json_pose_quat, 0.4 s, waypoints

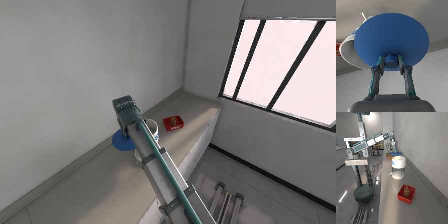R 269 665 330, 10 27 -96, -94 34 0, 34. Base. Camera 24 222 833, 63 47 -61, 60 -80 0
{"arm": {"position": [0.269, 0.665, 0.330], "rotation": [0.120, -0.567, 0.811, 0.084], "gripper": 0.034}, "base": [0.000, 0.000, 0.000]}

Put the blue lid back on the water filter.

{"arm": {"position": [0.370, 0.683, 0.327], "rotation": [0.127, -0.530, 0.835, 0.078], "gripper": 0.000}}
